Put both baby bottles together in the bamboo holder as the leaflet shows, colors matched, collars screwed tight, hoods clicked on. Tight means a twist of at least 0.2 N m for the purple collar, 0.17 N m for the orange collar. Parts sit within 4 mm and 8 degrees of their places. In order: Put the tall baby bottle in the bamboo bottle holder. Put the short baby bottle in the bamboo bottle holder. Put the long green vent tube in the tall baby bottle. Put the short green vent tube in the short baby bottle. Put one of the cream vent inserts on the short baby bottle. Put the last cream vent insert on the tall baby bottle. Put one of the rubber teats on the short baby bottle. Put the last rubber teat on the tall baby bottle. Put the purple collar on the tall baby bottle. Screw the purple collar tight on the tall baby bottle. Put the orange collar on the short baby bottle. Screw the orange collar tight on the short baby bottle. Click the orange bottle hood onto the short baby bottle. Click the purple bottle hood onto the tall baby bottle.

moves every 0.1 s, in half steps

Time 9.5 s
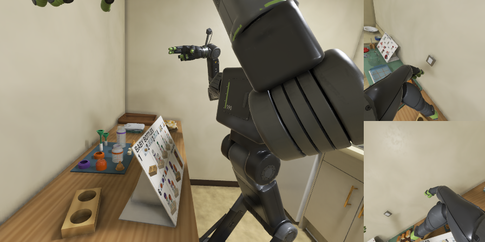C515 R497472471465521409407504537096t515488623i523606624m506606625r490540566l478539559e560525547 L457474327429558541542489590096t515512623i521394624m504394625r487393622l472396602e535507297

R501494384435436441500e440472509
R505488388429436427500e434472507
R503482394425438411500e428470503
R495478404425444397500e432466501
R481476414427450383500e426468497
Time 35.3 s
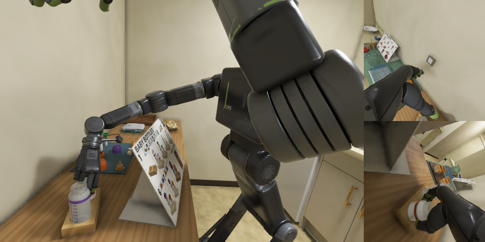C515 R425604380475595482555498417049t515513624i523577625m506576625r490543556l478542551e473534458 L457474327430558541542489590096t515512623i521394624m504394625r487393622l472396602e535507297

R502498502500498500500t501512499i500493499m500495499
R502498502500496500500t500504500i500498500m500498500
Rt500499500i500501500m500501500
R502494502500496500500t500499500
R502474502t500498500i500502500m500502500
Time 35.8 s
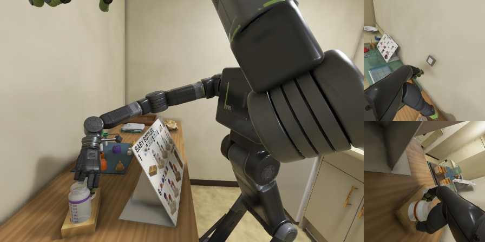C515 R425604380476595482558499418052t515511624i524579625m506578625r490543556l478542551e473534457 L456474326430558541542489590096t515512623i521394624m504394625r487393622l472396602e535507297

R500448506500500500500t500498500i500502500m500503500
R492428526500508502500t500495500i500506500m500507500r500499501l500499501e483458552
R485424552500516502500i500507500m500508500r500499502e481450574
R473434582500524502500t500497500i500506500r500498506l500499504e487452594
R469450598498528502500r500499504e495464598
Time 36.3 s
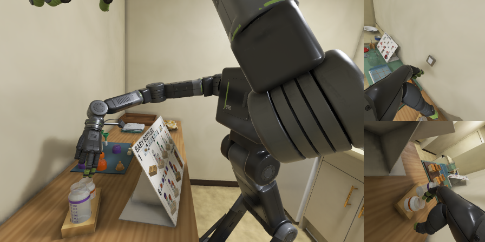C515 R422589388473595484550500413065t515506624i524586625m506586625r490542558l478540552e470524471 L457474326430558541543489590096t515512623i521394624m504394625r487393622l472396602e535507297

R465464608500534502500r500499507l501499506e503470598
R463468608500536502500e511472594
R463472606500540502500r500499503l501499504e517472590
R465476602500540502500r500500502e521474582
R467478600500540502500e521472572
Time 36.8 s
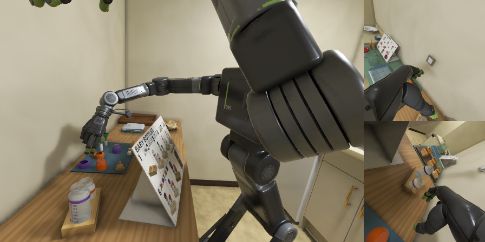C515 R412582417467594494518500402066t515506624i524587625m506587625r490540566l479539559e473517494 L456474327430558541542489590096t515512623i521394624m504394625r487393622l472396602e535507297

R467478600500540504500t500501500
R467480598502540504500
R467482596502540504500
R465482596500540502500
R465482600500540502500e527480546
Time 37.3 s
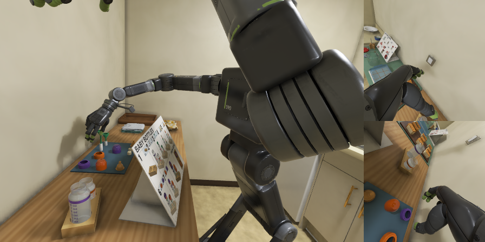C515 R404578441465594506485500401065t515506624i524587625m506587625r490540566l479539560e479512509 L456474327430558541543489590096t515512623i521394624m504394625r487393622l472396602e535507297

R463484604500540504500e522482540
R461486608502540504500e520482534
R461490610502538504500e518490530
R461488608502534504500e516494524
R463496606500530502500e514504520
